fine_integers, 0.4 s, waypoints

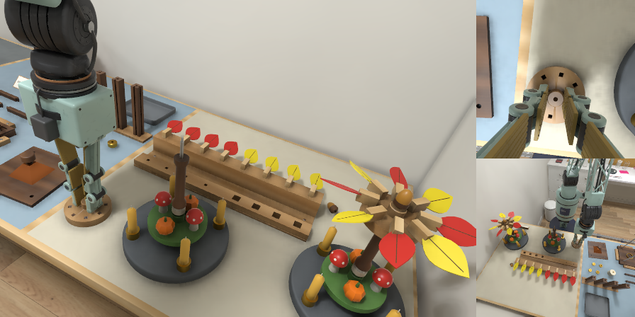R 625 181 41, 0 0 -100, 0 -100 0, 23. Camera 303 -232 512, 77 26 -58, 42 -90 15
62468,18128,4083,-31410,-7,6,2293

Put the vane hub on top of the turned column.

65461,12445,17555,-31367,599,5,1189
